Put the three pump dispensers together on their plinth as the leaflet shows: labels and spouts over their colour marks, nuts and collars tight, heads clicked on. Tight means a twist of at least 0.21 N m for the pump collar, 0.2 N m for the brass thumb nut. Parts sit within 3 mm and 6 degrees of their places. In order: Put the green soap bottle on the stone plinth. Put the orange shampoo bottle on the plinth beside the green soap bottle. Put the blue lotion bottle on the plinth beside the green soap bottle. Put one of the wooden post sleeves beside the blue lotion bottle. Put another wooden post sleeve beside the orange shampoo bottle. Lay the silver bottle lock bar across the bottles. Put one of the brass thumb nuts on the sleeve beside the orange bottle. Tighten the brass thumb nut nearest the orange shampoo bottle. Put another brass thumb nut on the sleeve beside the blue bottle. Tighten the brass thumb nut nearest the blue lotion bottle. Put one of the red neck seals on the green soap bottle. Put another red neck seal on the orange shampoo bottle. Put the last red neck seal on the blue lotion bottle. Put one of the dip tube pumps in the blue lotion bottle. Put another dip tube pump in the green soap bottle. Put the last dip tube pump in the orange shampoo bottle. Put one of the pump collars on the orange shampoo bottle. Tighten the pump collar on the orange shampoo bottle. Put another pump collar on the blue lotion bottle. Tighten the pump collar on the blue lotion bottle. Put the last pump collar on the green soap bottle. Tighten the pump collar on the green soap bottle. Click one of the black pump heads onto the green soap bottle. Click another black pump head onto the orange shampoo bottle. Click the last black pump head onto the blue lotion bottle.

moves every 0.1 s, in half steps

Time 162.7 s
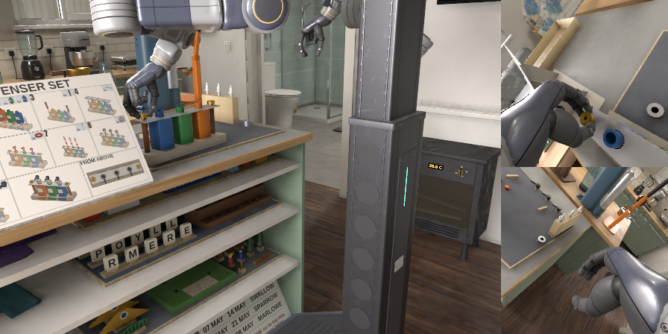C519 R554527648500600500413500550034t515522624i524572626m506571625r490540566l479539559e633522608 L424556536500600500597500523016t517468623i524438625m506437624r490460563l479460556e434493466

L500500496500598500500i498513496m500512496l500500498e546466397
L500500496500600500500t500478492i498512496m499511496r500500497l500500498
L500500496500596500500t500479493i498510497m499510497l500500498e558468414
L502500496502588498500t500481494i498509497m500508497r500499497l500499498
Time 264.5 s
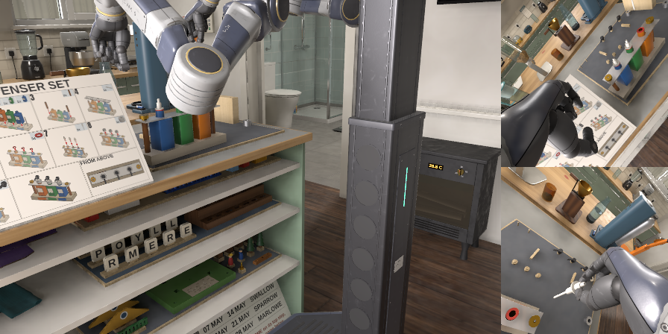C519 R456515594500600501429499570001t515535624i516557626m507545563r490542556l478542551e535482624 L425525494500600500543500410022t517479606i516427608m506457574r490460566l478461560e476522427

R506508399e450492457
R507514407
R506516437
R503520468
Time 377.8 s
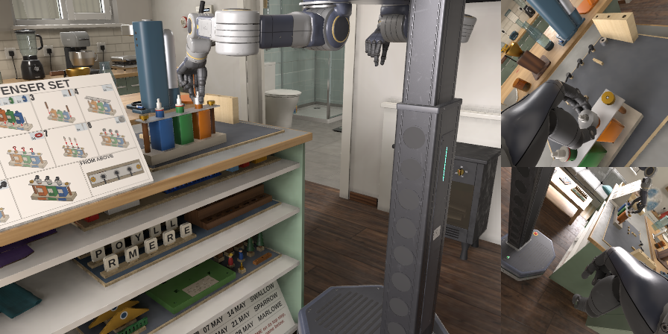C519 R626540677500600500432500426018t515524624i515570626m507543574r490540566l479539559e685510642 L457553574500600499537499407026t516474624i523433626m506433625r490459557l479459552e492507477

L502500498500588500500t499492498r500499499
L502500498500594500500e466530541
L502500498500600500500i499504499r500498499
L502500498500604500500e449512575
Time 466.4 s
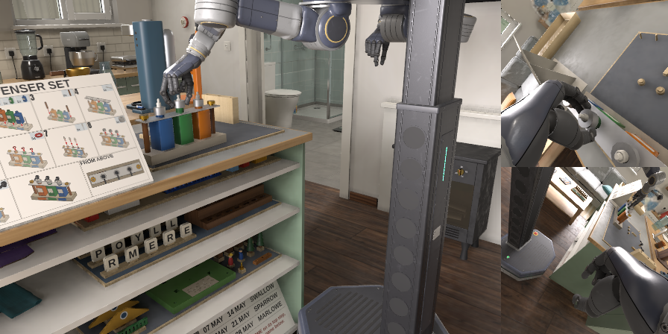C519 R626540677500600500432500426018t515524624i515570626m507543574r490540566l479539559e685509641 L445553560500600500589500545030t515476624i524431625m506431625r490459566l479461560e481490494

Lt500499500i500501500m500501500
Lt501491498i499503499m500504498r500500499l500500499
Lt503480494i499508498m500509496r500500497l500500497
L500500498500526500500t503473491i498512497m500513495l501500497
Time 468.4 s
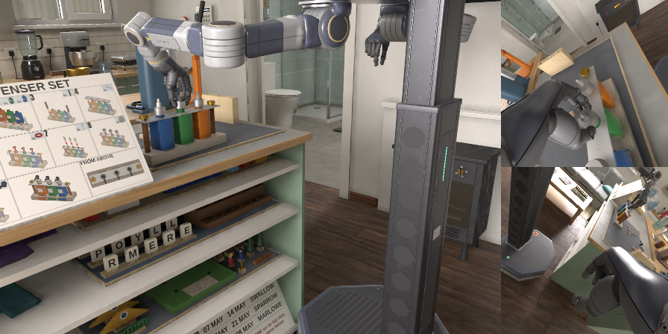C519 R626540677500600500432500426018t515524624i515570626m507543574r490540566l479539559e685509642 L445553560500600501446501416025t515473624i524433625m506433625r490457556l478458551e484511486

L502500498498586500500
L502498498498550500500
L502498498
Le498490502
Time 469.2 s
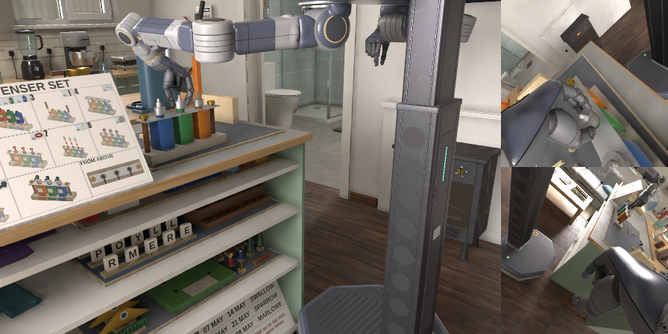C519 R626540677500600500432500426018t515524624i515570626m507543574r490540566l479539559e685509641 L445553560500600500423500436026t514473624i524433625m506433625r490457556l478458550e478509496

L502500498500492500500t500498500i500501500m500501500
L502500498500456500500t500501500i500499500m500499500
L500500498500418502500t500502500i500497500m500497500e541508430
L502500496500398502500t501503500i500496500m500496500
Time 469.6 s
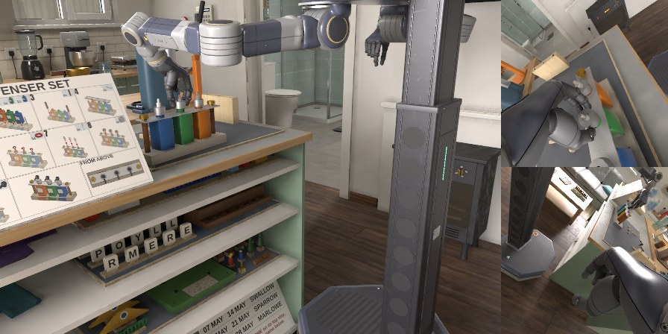C519 R626540677500600500432500426018t515524624i515570626m507543574r490540566l479539559e685510641 L445554560500600499455499411030t514476624i524430625m506431626r490457556l478458550e483510488

L504498496500394500500t501504500i500496500m500496500e561496422
L502498498500394500500m500497500r500501502l500501501
L500498500500398502500r500503503l501503503e551456447
L500498500502408502500r500502506l500501504e543430462
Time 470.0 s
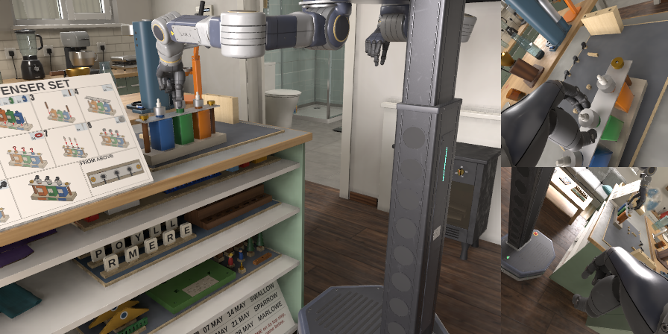C519 R626540677500600500432500426018t515524624i515570626m507543574r490540566l479539559e685509642 L445553560500600499530499405037t514479624i524427625m506428626r490459558l479460552e495506474

L502498500502418502500r500501504l500501503
L502500498502424502500r500500503l500500506e516414502
L502500498500428500500r500499504e505426512
L504500498500430500500e490474517
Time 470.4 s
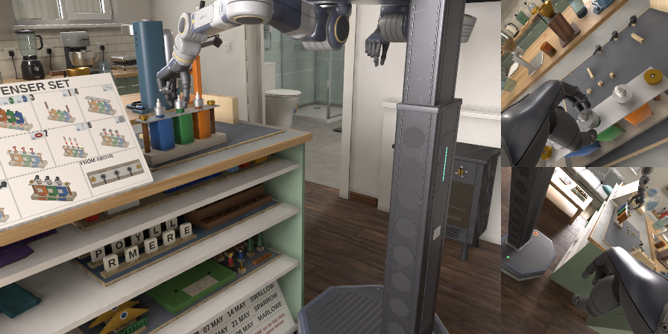C519 R626540677500600500432500426018t515524624i515570626m507543574r490540566l479539559e685509642 L445554560500600499576499435037t514479624i524427625m506428626r490459563l478461558e499489473

L502498500500426500500e475526512
L500498498500414500500r500500502e455552528
L498498498500402502500
L498498498500396502500r500501501
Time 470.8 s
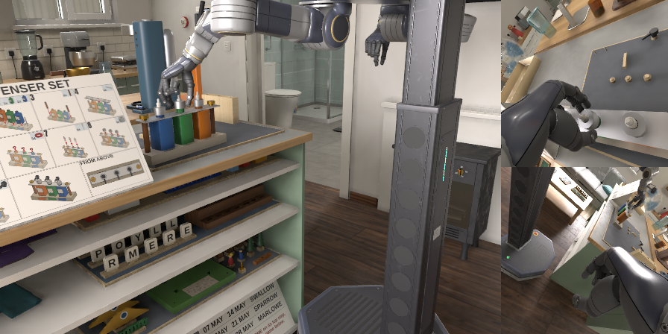C519 R626540677500600500432500426018t515524624i515570626m507543574r490540566l479539559e685509642 L445554560500600500600500496037t514479624i524427625m506428626r490459566l478461559e490495479

L500498498500394500500t501495500i499506500m500506500e433494595
L502498498498394500500
L502500498498404500500i500506500m500506500e453490591
L502500498498442498500i500501499m500501499e476476561
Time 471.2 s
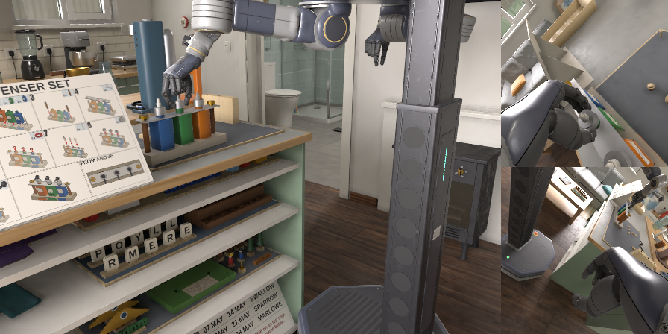C519 R626540678500600500432500426018t515524624i515570626m507543574r490540566l479539559e685509642 L444554560499600501578500563029t515476624i524433626m506433626r490460566l478461559e478494498

L502498496498480498500t501488497i499505498m500505497r500500498l501500499
Lt502479494i499508497m499508496r500500497l501500497
L502500496500508500500t502478494i499509498m499509497e504490496
L500500498500544500500t503478493i499510497m499510496r500500497e519486464
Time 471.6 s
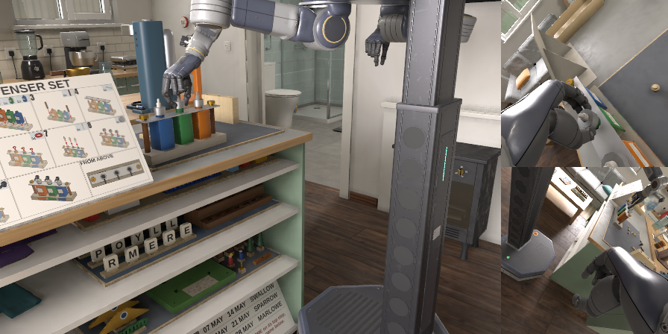C519 R626540677500600500432500426018t515524624i515570626m507543574r490540566l479539559e685509641 L445554560500600500577500564025t515474624i524433625m506434624r490460563l479461557e478491501

L500500498500578498500t502477493i498512497m500511496r500500497l500500498e533504430
L502500498500594498500t502478493l500500498
L502500498502598500500t501479494i499511498m500510497r500500497l500499498
L500500498502598500500t501480494m500509497l501499498e562520416
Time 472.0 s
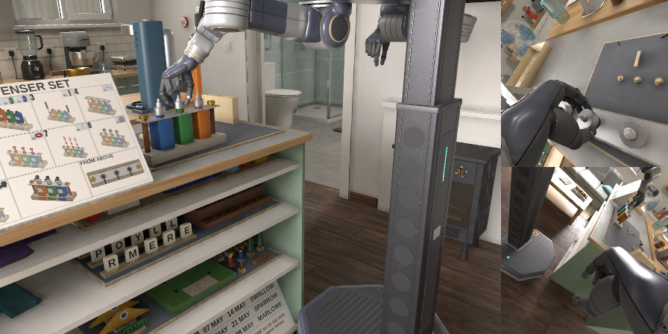C519 R626540677500600500432500426018t515524624i515570626m507543574r490540566l479539559e685509641 L445554560501600500600499495025t516474624i524434625m506435625r490460560l479460554e487493484

L500500498502596500500t500481495i499509498m500508498r500499497l500499498
L502500500502588500500t500484496i498507498m500506498l500499498e549522447
L502500500502580500500t500486496i499506498m500505498
L500500498502578500500t499488497i499505498m500504498r499499498l500499498
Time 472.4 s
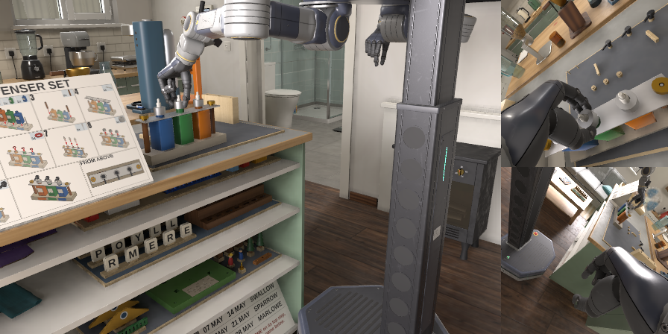C519 R626540677500600500432500426018t515524624i515570626m507543574r490540566l479539559e685509642 L445554560500600499577499436025t515474624i524434625m506434625r490459557l478459552e497497472

L500500498502578500500t499490498i499505499m500504499
L500500498502580500500r500499499
L502500498500588500500t499488497i499507499m500505499r500498499
L502500498500594500500
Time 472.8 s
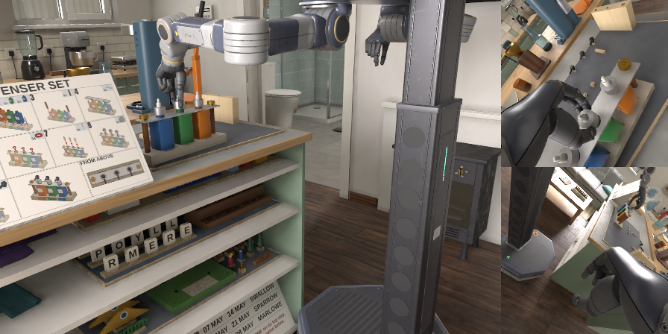C519 R626540677500600500432500426018t515524624i515570626m507543574r490540566l479539559e684509642 L445554560500600500525500403026t515474624i523434625m506434625r490458556l478458551e496509473

L502500498500596500500t499488497i499506498
L502500498500598500500t499489497
L502500498500598500500t499490498i499505499m500504499e442500570
L502500498500588500500t499491498
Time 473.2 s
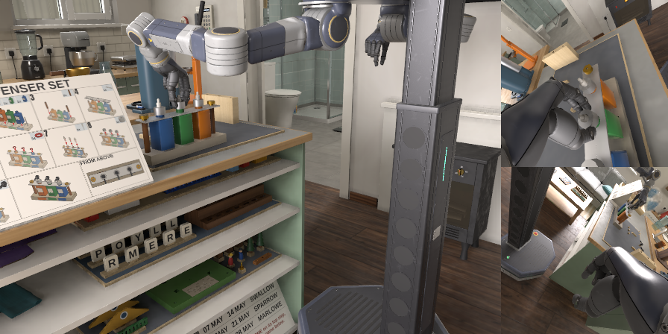C519 R626540677500600500432500426018t515524624i515570626m507543574r490540566l479539559e685509642 L445554560501600501455501411026t515474624i523433625m506434625r490457556l478458551e486515485

L500500498500552502500t499489497
L500500498498518502500
Lt499490497
L502500498t499491498
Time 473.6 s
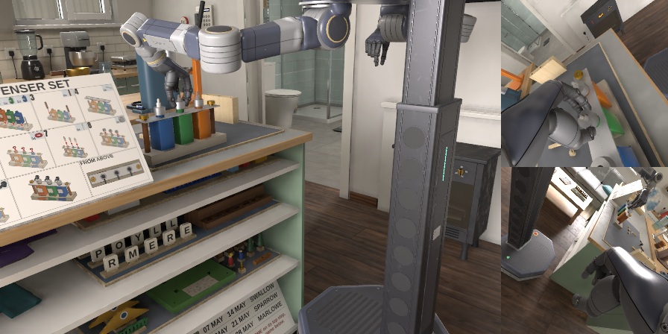C519 R626540677500600500432500426018t515524624i515570626m507543574r490540566l479539559e685509641 L445554560500600500442500419026t515474624i523433626m506434625r490457556l478458551e482514490

L502500498500500500500
Lt499494499i500504499m500503499
Lt500498500i500501500m500501500
L500500498500490500500t500501500i500499500m500499500
L500500498498452500500t500502500i500497500m500497500e526500461
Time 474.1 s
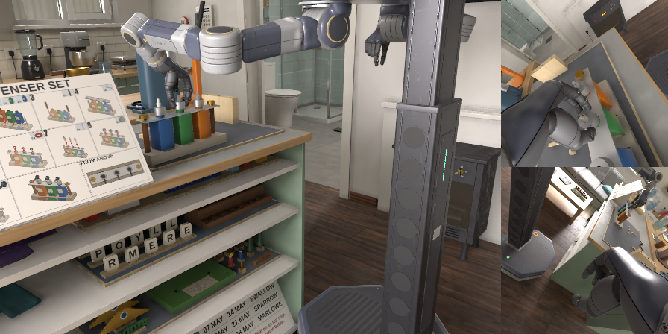C519 R626540678500600500432500426018t515524624i515570626m507543574r490540566l479539559e685509641 L445554560500600500448500415029t514476624i524432626m506433626r490457556l478458551e482514490

L500500498498416500500t500503500i500496500m500496500
L502498496500400502500t500504500i500496500m500496500e557494428
L504498498502398502500t500502500m500497500
L502498498502402502500i500498500m500497500r500501502l500501501e549472449
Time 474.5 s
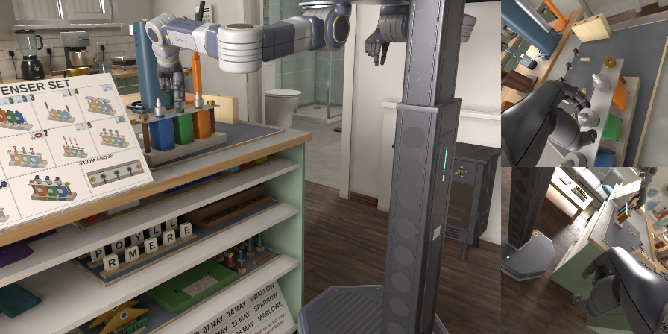C519 R626540677500600500432500426018t515524624i515570626m507543574r490540566l479539559e685510641 L445554560500600499518499402036t514479624i524428626m506429625r490457556l478458551e493513476

L502498500502408500500r500502504l500501503
L502500500500416500500t501500500l500501503e522440478
L502500500500422500500r500501507l501502505
L502498500500422500500r500501505l500501503e492490505
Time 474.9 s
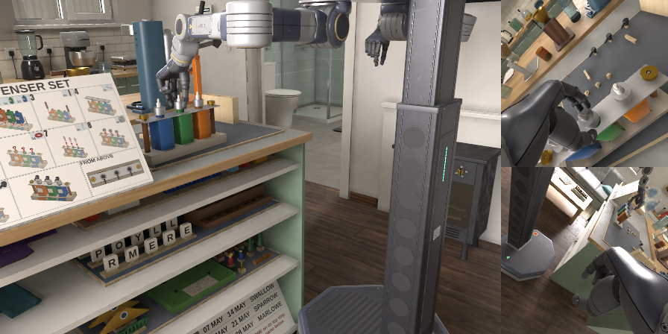C519 R626540677500600500432500426018t515524624i515570626m507543574r490540566l479539559e685509642 L445554560500600499567499426037t515479624i524427626m506427626r490459560l478460554e498501471

Re500502500 L502498500500416502500r500501504l500500503e474548521
L500498498500408502500r500500502l500500503e458554540
L498498498500402500500r500500502l501500502e443512558
L500498498500398500500t500497500i500504500m501504500r500500502l501501503
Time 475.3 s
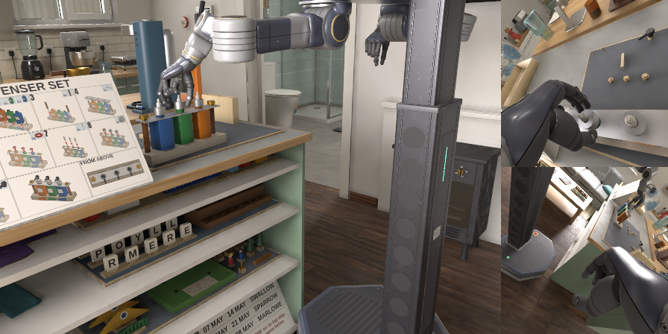C519 R626540677500600500432500426018t515524624i515570626m507543574r490540566l479539559e685509642 L444554560500600500600500493037t515479624i524427626m506427626r490460565l479461558e490508479

L502500498500396500500t500495500i500506500m501505500e432488591
L502500500498400500500i500506500m500505500e438484590
Re500502500 L502498498498434500500t500499500i500501500m500501500e462474564
Lt501493499i500504499m500504499r500500499l500500499
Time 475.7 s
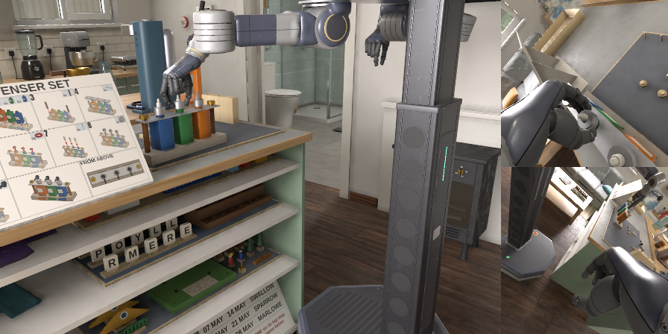C519 R626540678500600500432500426018t515524624i515570626m507543574r490540566l479539559e685509641 L444554560499600501587500548030t515476625i524432626m506432626r490460566l479461560e479504495

Lt502484496i499508498m500508497r500500497l500500497e497488508
L502500496498504498500t502477493i499512497m499511496l501500497
L500500498500540498500t502480494i498510497r500500497
L500500498500582498500i498510497r500500497l501499497
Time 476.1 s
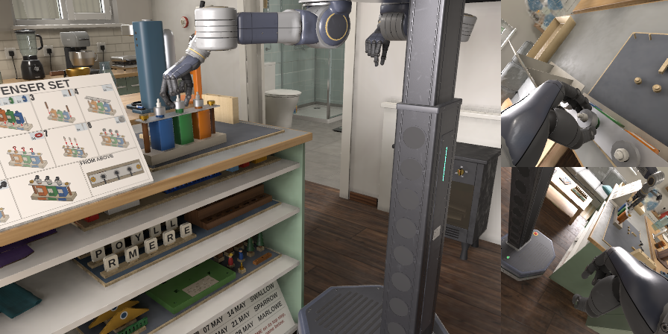C519 R626540678500600500432500426018t515524624i515570626m507543574r490540566l479539559e685509641 L445554560501600500595499530025t516474624i524434625m506434625r490460563l479461557e480503492

L502500498500602500500t501483495m500508497
L502500496502606500500t500484496i499508498m501507498r500500497
L502500498502600500500t499485496r500500497l500500498
L500500498502590502500t499486496m500506498l500500498
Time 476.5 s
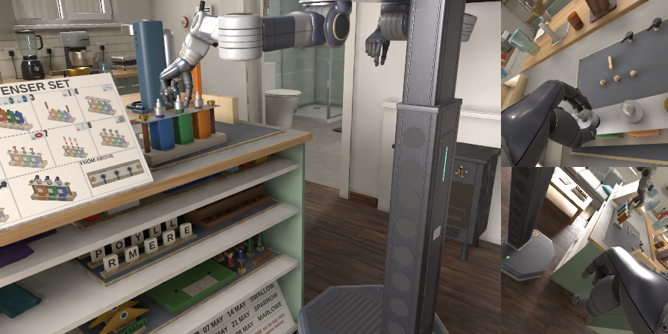C519 R626540677500600500432500426018t515524624i515570626m507543574r490540566l479539559e685509641 L445554560500600499590499457025t516474624i524434625m506434625r490460559l479460554e493507475

L500500500502586500500t499487497i499507498m500506498r500499497l500500498
L500500498502586500500t499488497m500505498l500499498
L500500498502586500500i499506498
L502500498502588500500r499499499
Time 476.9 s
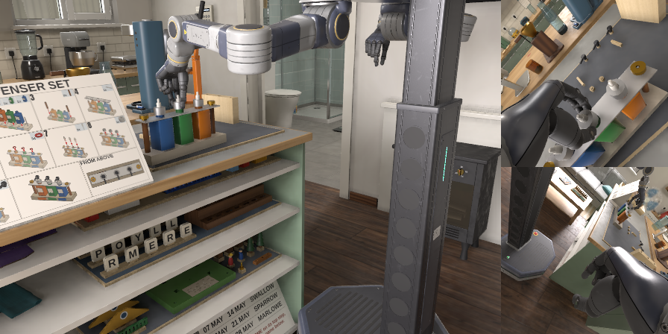C519 R626540677500600500432500426018t515524624i515570626m507543574r490540566l479539559e685509641 L445554560500600499547499412026t516474624i524434625m506434625r490459557l479459552e498513472

L502500498502592500500l500499499
L502500498502596500500t499487497i499507499r499499499e458518542
L502500500500602500500t499486496m500506498r500498499
L500498500500608500500e437490572
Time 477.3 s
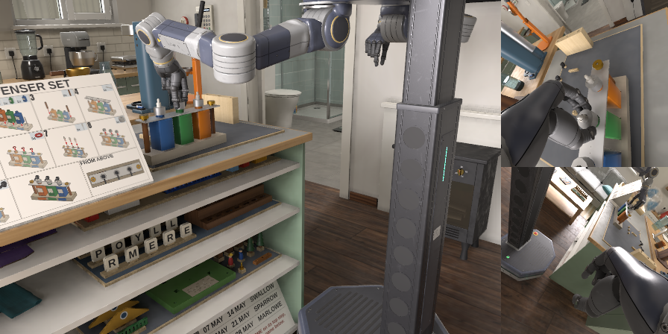C519 R626540677500600500432500426018t515524624i515570626m507543574r490540566l479539559e685509642 L445554560500600500485500401026t515474624i524434625m506434625r490458556l478458551e490518481

L500500500500610500500e434468583
L502498498500592500500t498488497
L502498498500550500500
Lm500505498
